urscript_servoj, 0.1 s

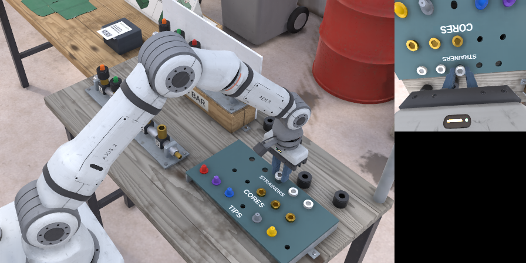R joints 10 40 93 1 47 -15, 632 -104 71, 0 1 -100, -7 100 1, 23. Torso joints 517. Base. Camera -29 -668 1048, 41 59 -70, 82 -58 -1
servoj([0.1821, 0.6966, 1.6280, 0.0095, 0.8181, -0.2548])
rq_move(201)
set_torso([0.517])
set_base([0.000, 0.000, 0.0000])

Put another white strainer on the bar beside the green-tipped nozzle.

servoj([0.1678, 0.6485, 1.6322, 0.0087, 0.8638, -0.2398])
rq_move(254)
